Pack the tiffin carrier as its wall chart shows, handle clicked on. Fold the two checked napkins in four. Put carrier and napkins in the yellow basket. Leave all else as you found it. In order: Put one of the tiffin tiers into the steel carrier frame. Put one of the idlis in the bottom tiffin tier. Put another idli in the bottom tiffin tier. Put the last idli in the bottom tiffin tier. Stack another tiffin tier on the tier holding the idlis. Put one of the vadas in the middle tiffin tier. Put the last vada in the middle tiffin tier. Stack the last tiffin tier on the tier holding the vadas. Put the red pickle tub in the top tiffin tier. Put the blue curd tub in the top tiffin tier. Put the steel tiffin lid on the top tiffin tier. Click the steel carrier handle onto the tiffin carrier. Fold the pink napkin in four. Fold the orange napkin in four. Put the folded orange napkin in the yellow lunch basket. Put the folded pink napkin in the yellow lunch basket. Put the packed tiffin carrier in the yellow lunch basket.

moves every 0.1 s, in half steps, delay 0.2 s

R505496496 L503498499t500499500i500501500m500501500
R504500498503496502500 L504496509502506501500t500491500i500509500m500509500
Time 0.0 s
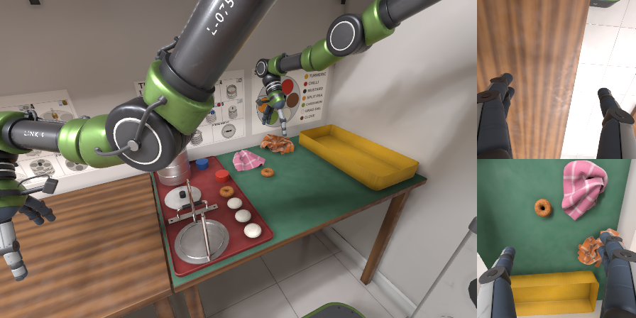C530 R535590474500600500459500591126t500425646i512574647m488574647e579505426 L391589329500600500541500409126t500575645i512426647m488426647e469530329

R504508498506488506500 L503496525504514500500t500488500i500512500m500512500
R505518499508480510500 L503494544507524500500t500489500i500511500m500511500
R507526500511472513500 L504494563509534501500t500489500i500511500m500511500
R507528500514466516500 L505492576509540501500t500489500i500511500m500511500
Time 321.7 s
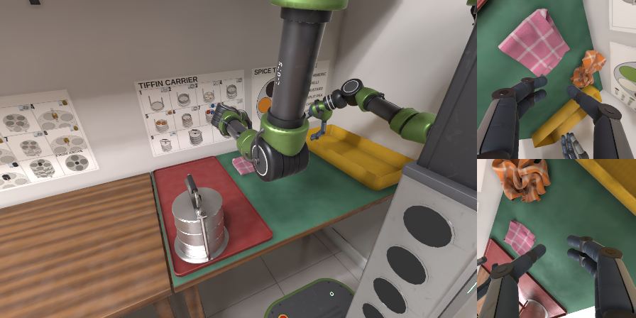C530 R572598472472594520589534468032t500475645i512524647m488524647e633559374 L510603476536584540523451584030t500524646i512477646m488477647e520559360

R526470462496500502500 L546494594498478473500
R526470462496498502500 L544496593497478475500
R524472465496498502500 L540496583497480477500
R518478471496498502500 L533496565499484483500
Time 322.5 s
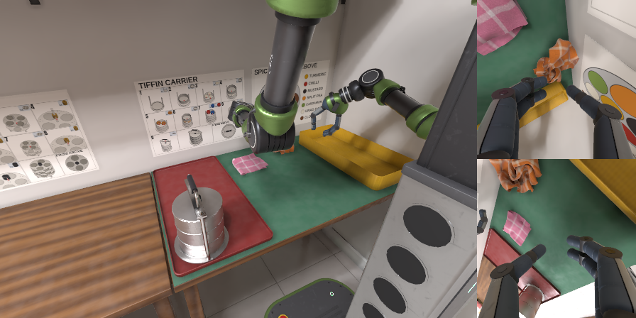C530 R580589461469594516588535467032t500475645i512524647m488524647e634556364 L523601504548574547491451587030t500524646i512477646m488477647e518554380

hold
hold
R501508498e501510503 L501506498e499508502
R499524497e501526503 L501522498e499524502
R499542497e501542503 L501542498e499540502
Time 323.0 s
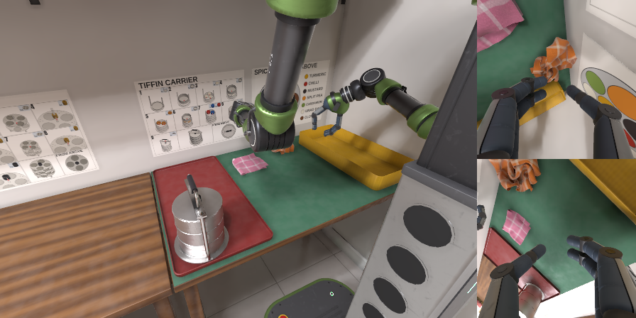C530 R580589461469594516588535467032t500475645i512524647m488524647e634556363 L524601506548574548489451586030t500524646i512477646m488477647e518554380

R499558497e500552500 L499558497e499550502
R501562498e500554500 L499562497e498554503
R501562498e500556500 L499562497e499554502
R501558498e499556502 L501558498e499554502
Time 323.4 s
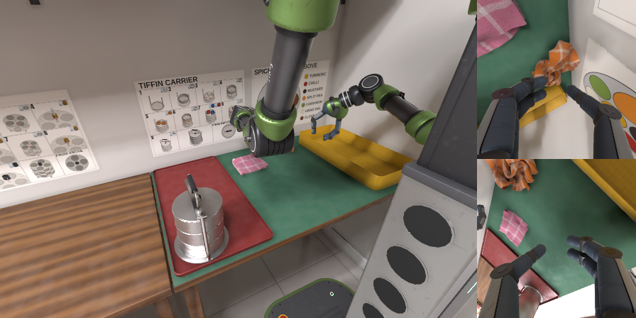C530 R580594460469594516588535467032t500475645i512524647m488524647e634561363 L524607506548573548489451586030t500524646i512477646m488477647e518559381

R501554498e501556503 L501554498e499554502
R501544498e500556504 L501544498e500554500
R501528498e500546504 L501528498e501544498
hold
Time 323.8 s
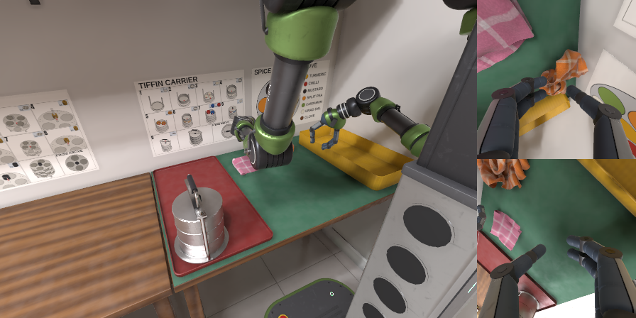C530 R580605460469594516588535467032t500475645i512524647m488524647e634570363 L524617506548574548489451586030t500524646i512477646m488477647e518568381

hold
hold
hold
L501506505
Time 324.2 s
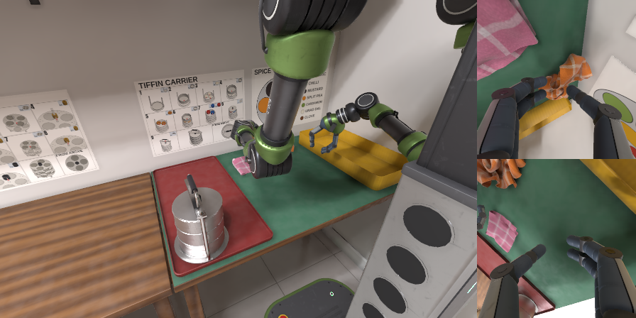C530 R580608461469594516588535467032t500475645i512524647m488524647e634576363 L524621506548574548489451586030t500524646i512477646m488477647e518574380

L502512515
L506520529
L509526536
L511528540
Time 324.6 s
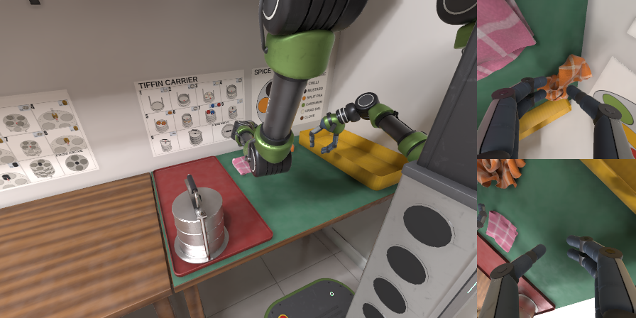C530 R580608460469594516588535467032t500475645i512524647m488524647e634576363 L524622507548573548489451586030t500524646i512477646m488477647e518573382

L515532537
R499500497 L523532531
L530532520
L530526512
